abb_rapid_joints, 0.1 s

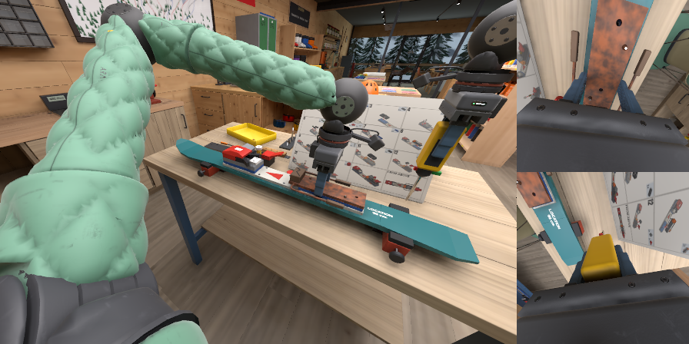R joints 132 37 -112 110 -58 85 -25, 666 -105 1049, 0 0 -100, 100 0 0, 42. L joints -48 139 65 130 117 -74 -11, 538 103 940, 0 0 -100, -100 0 0, 55. Torso joints 444. Base. Camera 136 48 1223, 70 45 -55, 54 -84 0
T_ROB_R: MoveAbsJ [132.0,37.4,-111.6,109.9,-57.9,85.1,-25.1], vmax, fine, tool0;
T_ROB_R: g_MoveTo 41.9;
T_ROB_L: MoveAbsJ [-48.0,138.9,64.6,130.3,116.7,-74.4,-11.4], vmax, fine, tool0;
T_ROB_L: g_MoveTo 55.3;
Set_torso [444.1];
Set_base [0.0,0.0,0.0];

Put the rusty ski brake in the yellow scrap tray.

T_ROB_R: MoveAbsJ [132.0,37.4,-111.6,109.9,-57.8,85.1,-25.1], vmax, fine, tool0;
T_ROB_R: g_MoveTo 32.1;
T_ROB_L: MoveAbsJ [-47.8,138.9,64.7,130.4,116.7,-74.4,-11.4], vmax, fine, tool0;
T_ROB_L: g_MoveTo 45.5;
